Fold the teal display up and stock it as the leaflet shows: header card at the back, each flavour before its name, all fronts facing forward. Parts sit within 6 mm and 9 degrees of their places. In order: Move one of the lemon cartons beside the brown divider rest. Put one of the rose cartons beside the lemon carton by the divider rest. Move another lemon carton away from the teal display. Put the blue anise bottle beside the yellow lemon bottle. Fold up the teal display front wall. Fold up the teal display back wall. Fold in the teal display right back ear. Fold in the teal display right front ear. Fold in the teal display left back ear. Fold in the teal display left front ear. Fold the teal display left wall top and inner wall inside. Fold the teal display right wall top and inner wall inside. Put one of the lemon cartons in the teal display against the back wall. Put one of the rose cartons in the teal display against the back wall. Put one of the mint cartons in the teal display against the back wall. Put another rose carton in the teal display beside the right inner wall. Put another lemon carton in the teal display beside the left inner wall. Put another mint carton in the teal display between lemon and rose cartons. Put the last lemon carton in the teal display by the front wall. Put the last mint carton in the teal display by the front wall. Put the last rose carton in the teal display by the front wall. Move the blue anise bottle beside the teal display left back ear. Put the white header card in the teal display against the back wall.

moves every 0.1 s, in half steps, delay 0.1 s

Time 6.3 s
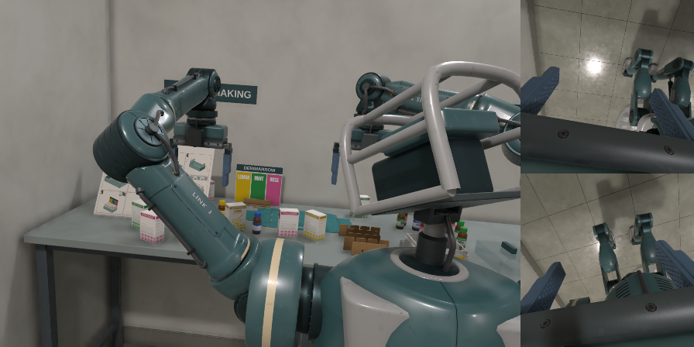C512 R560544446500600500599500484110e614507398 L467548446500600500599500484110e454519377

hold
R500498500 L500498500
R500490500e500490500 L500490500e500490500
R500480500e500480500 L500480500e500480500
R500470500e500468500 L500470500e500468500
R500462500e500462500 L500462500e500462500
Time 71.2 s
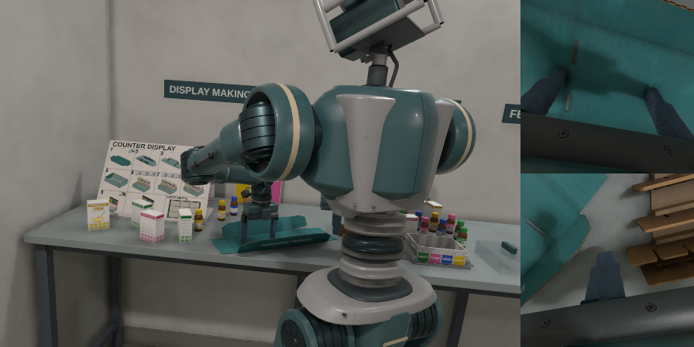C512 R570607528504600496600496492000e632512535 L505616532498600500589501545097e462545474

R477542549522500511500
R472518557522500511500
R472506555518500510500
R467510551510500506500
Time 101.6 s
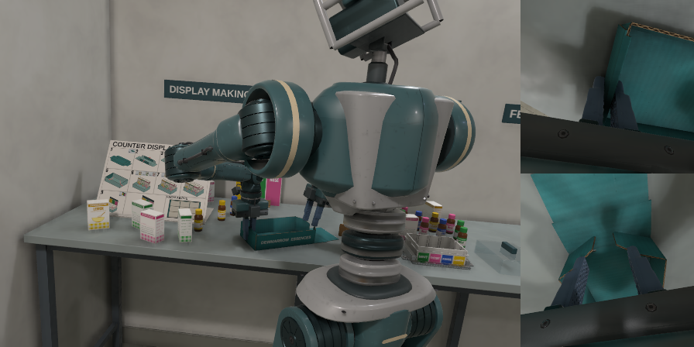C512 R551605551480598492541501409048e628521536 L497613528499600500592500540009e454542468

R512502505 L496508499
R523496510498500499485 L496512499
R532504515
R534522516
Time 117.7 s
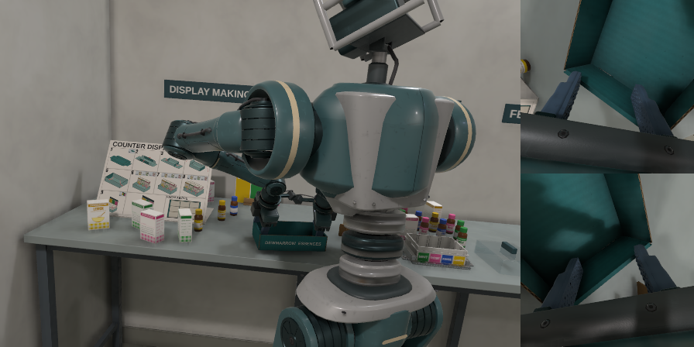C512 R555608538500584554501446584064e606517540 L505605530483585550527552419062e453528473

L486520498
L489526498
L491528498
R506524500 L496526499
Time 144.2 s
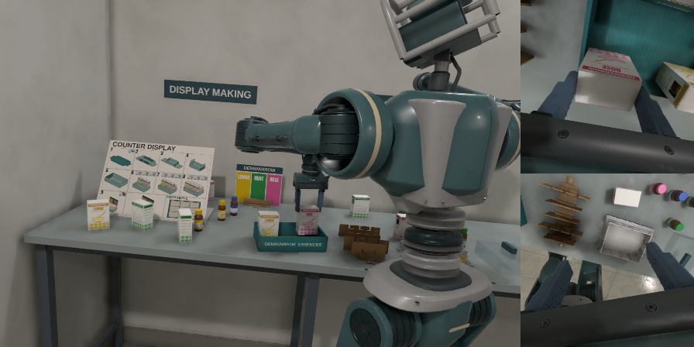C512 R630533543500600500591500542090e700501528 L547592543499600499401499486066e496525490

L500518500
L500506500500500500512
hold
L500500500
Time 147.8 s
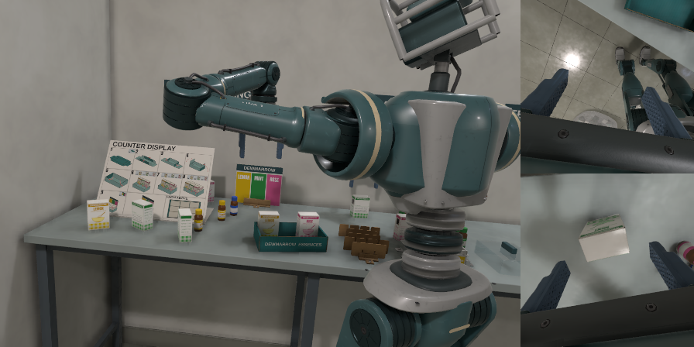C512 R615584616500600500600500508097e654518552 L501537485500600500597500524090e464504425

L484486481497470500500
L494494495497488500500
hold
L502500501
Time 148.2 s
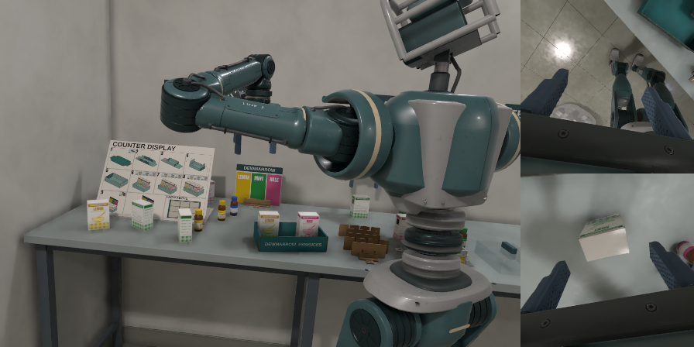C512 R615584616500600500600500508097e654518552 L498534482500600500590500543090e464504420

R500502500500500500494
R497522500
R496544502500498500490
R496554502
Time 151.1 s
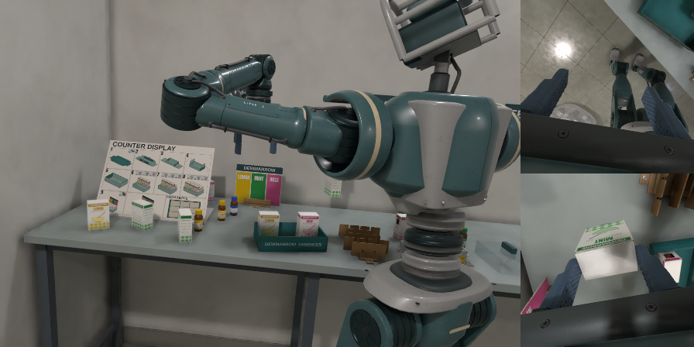C512 R573563579500600500515500401066e643503552 L498534482500600500591500542090e464503419

R436502443499568502500
R436502443499570502500
R436502443500570500500
R436502443500570500500
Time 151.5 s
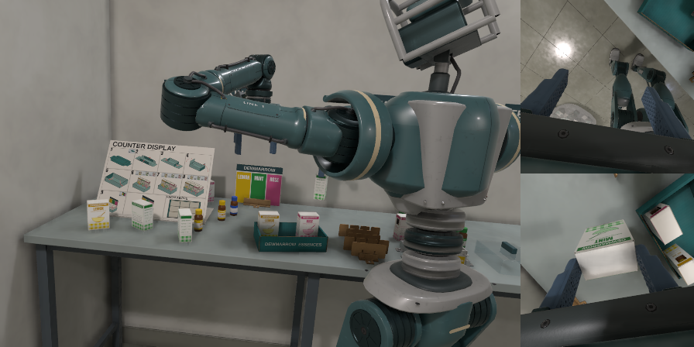C512 R559564567500600500466500406066e633502551 L498534482500600500591500542090e464503419

R436502443500568500500
R436502443500568500500
R436502443500570500500
R436502443500570500500
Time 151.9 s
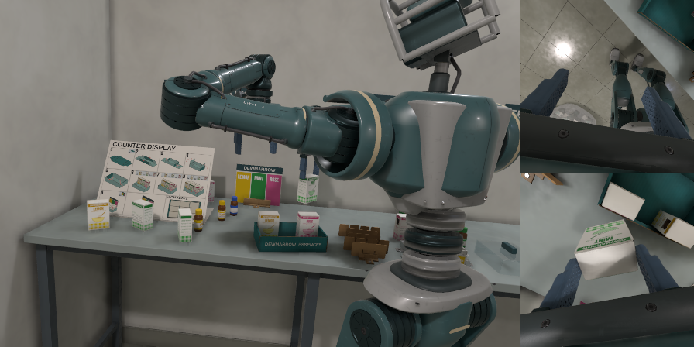C512 R546564555500600500425500434066e620501548 L498534482500600500591500542090e464503419

R437504444500568500500
R445516450500558500500
R457526464500546500500
R477520480500526500500
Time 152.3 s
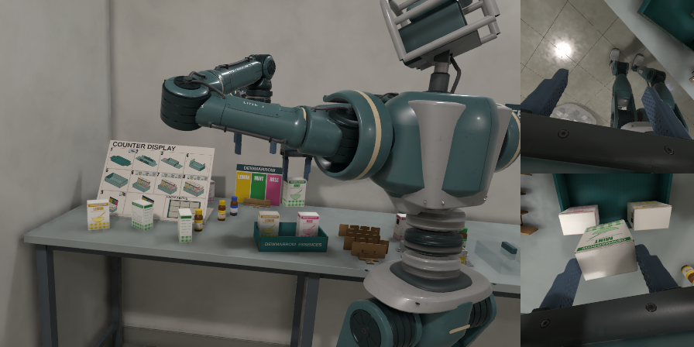C512 R533566543500600500403500475066e607501542 L498534482500600500591500542090e464503420

R492506493
hold
hold
R505504497499500502500
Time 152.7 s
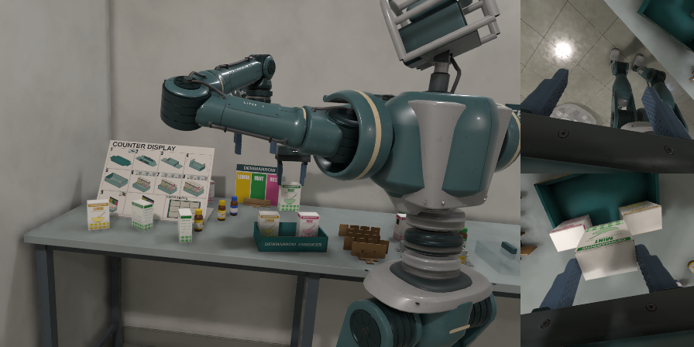C512 R530568541500600500401500487066e604502541 L498534482500600500591500542090e464503419

R508512494
R507530495
R503548500
R500560500
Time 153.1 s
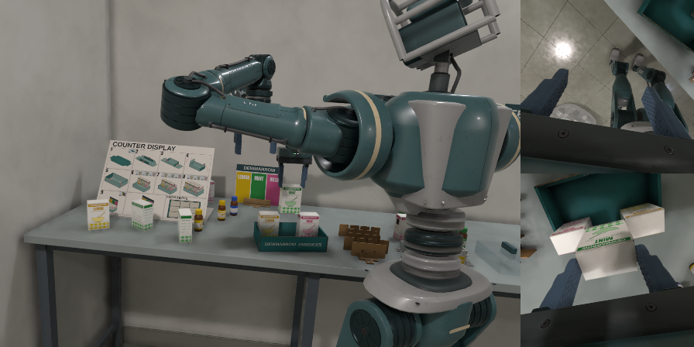C512 R531570540500600500401500487066e605503542 L498534482500600500591500542090e464503419

R500562500
R500564500
R500562500
R500552500
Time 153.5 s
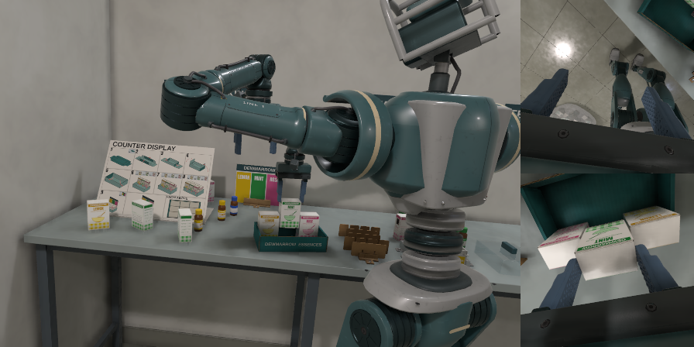C512 R531584540500600500401500487066e604510542 L498534482500600500591500542090e464503419

R500538497
R500520500
R500506500500500500512
hold
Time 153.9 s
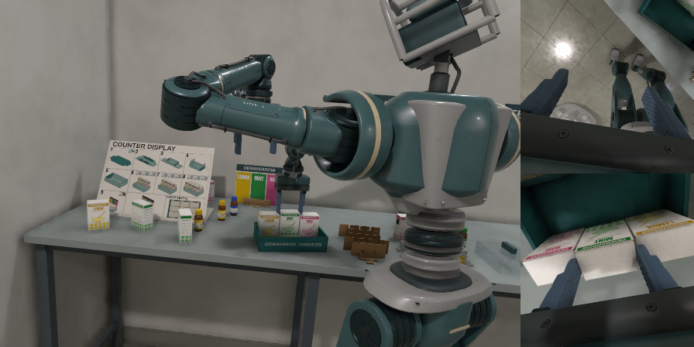C512 R531593540500600500401500487066e603515541 L498534482500600500591500542090e464503419

hold
hold
hold
hold
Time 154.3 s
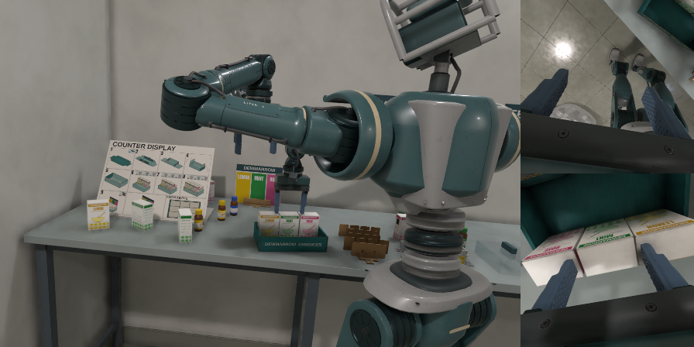C512 R531593540500600500401500487078e603515541 L498534482500600500591500542090e464503419

R504466501500496500500e507472504 Le500500500
R516436503500488500519
R540442508502466501500
R566472512500446500500
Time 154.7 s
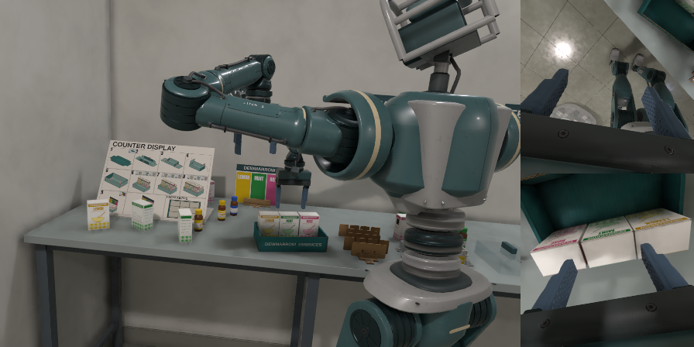C512 R532586540500600500401500483080e604510542 L498534482500600500591500542090e464503419

R578490514500438500500
R580498514500436500500
R580502514500434500500
R580502514500434500500
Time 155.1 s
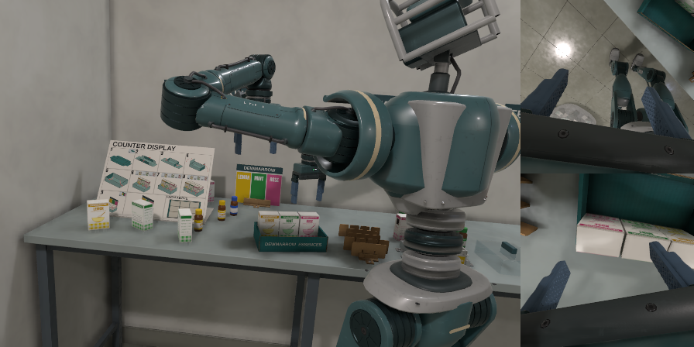C512 R547583543499600500417499444097e619506549 L498534482500600500591500542090e464503419

R580502514500436500500
R579502512500436500500
R578502514501436498500
R578500514501436498500
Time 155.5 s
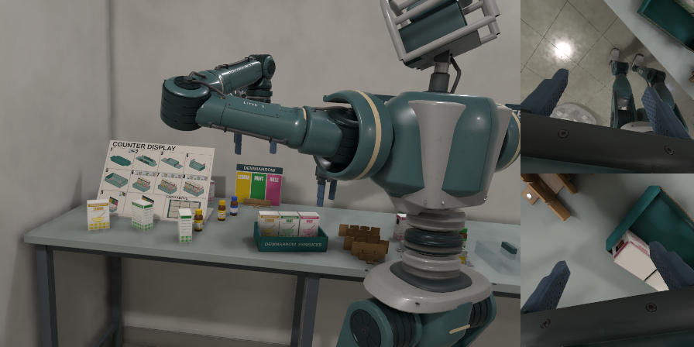C512 R564583546499600500452499412097e636506552 L498534482500600500591500542090e464503419

R580500514500434500500
R580502514498434499500e578494495
R580502514500434500500e574492490
R578502514500436500500
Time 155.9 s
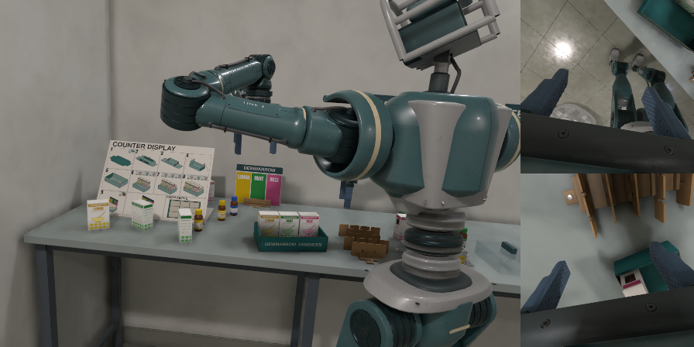C512 R581583548499600500498500400097e653505552 L498534482500600500591500542090e464503419

R579500512500436500500
R580500514501434498500
R580502514501434498500
R579502515500434500500
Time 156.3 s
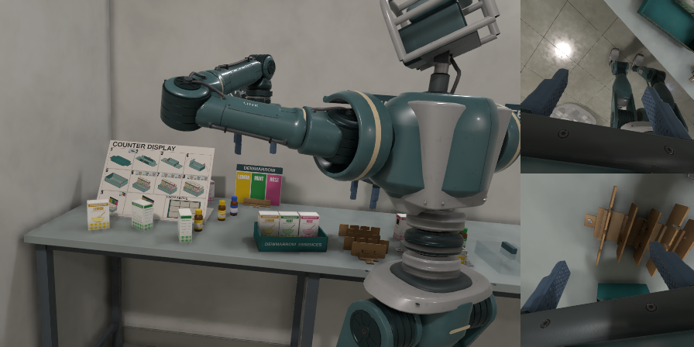C512 R598583551499600500544500410097e670505548 L498534482500600500591500542090e464503419

R579502515500434500500
R579500515500436500500
R579502512501436498500e564504460
R579502512501434498500
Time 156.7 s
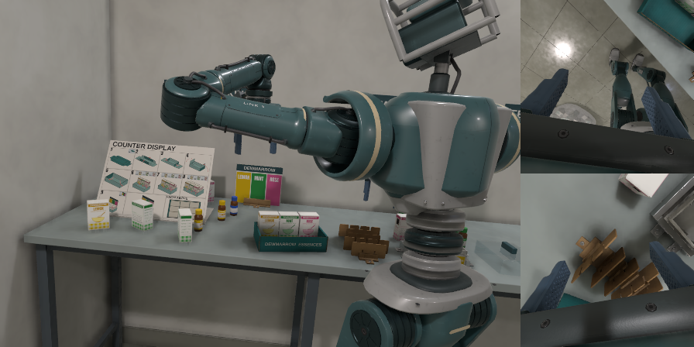C512 R614584554499600500580501440097e686507541 L498534482500600500591500542090e464503419

R580500514500434500500
R579502512498436499500
R571502513500440500500
R559500511500450500500
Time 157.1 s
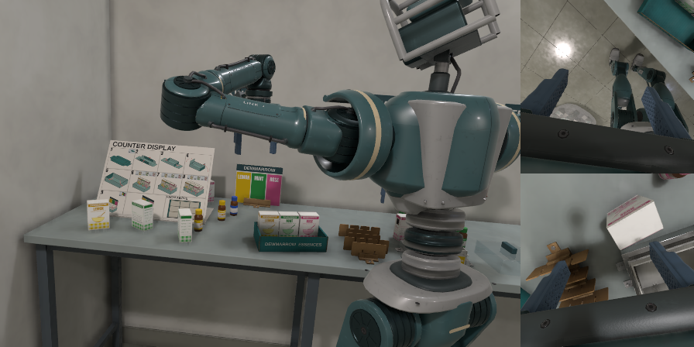C512 R631584557499600500598501482097e699509530 L498534482500600500591500542090e464503419

R536500507501470498500
hold
hold
hold
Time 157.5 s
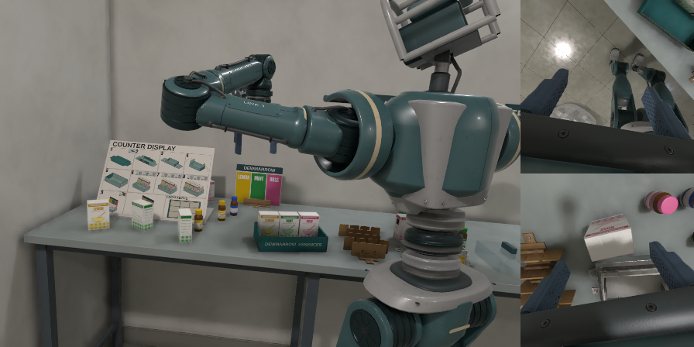C512 R640584558500600500600500507097e705511524 L498534482500600500591500542090e464503419

R504528498500500500494
R507554498500500500490
R507566498
R503558500500500500477
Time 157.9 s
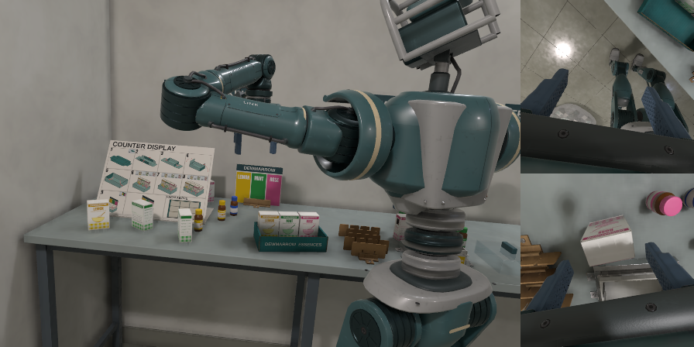C512 R640590558500600500600500507087e704512525 L498534482500600500591500542090e464503419

R500538500
R500516500
hold
hold
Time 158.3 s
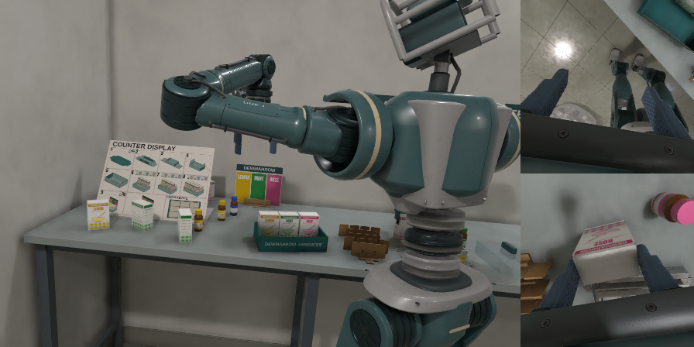C512 R640598558500600500600500507067e702513527 L498534482500600500591500542090e464503419

R500464500
R500424500
R499390502
R494380500500504500500
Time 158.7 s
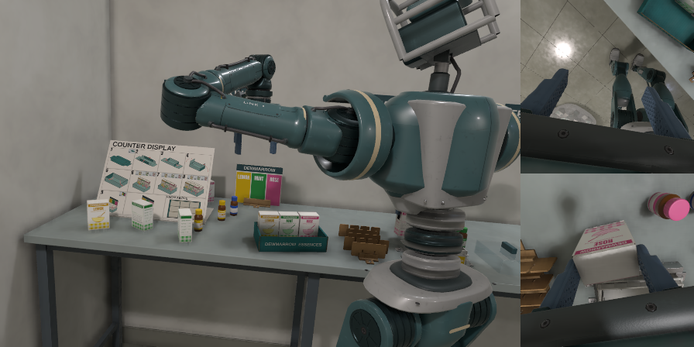C512 R641593558500600500600500506066e704513525 L498534482500600500591500542090e464503419

R477386496500520500500
R457408492498540499500
R438444489498556499500
R428478486498564499500
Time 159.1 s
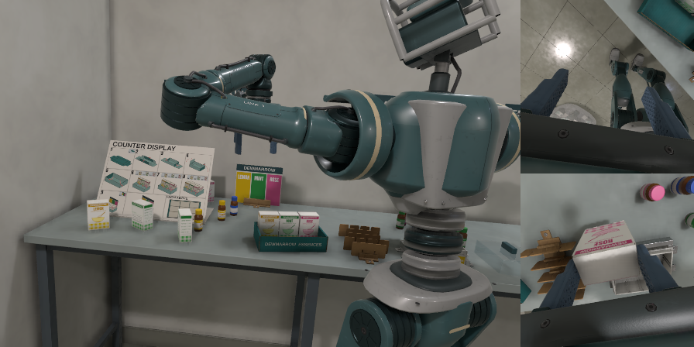C512 R636568557500600500600500492066e704509525 L498534482500600500591500542090e464503419

R426496484500568500500e446474548
R426502484500568500500e443470546
R426502484500568500500
R426502484500568500500
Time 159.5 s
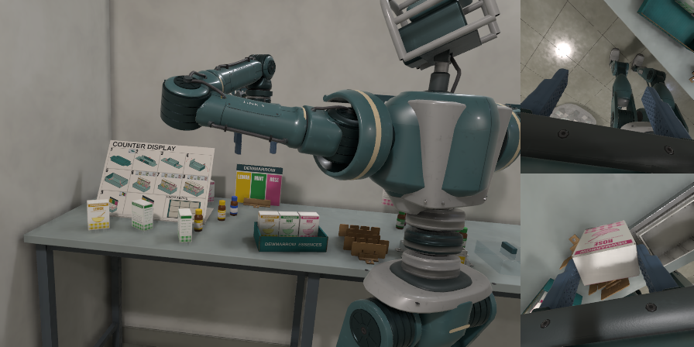C512 R621565554501600500585500447066e693503535 L498534482500600500591500542090e464503419

R426502484500570500500
R428504483500570500500
R429502484500568500500
R428502486502568501500e431480525
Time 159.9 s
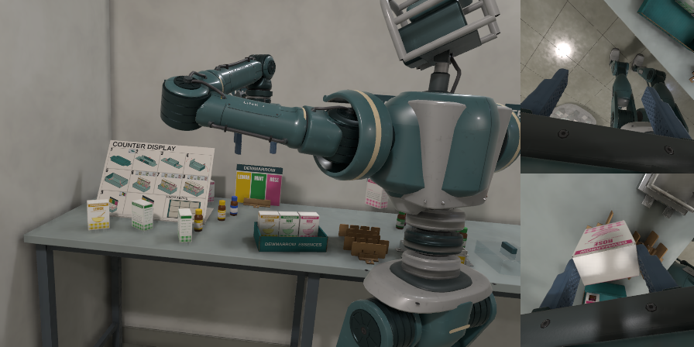C512 R606566551501600500549499413066e679500544 L498534482500600500591500542090e464503419

R426502484502568501500
R426502484500570500500
R426502484499568502500
R428502486500568500500
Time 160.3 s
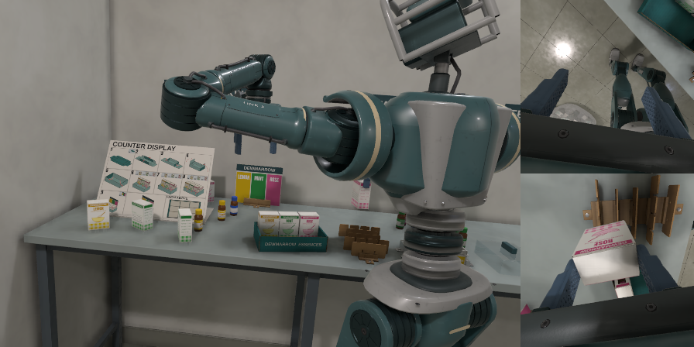C512 R592566548501600500508500400066e664497549 L498534482500600500591500542090e464503420

R428502486500568500500
R426502484500570500500
R426502484502568501500e426488500
R426502484502568501500e425488496
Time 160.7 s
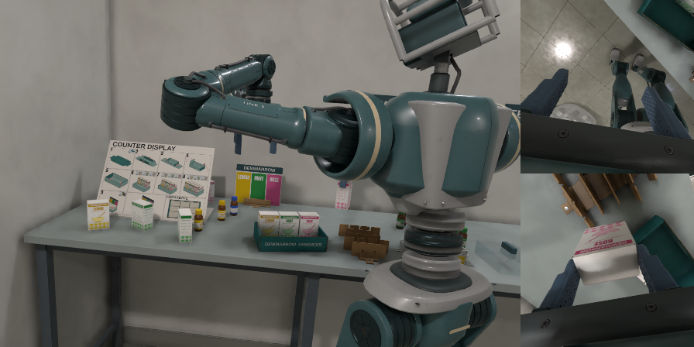C512 R575567545501600499454500411066e648496551 L498534482500600500591500542090e464503420

R429502484500568500500e427492493
R429502484500568500500
R428502486500568500500
R428504486500566500500
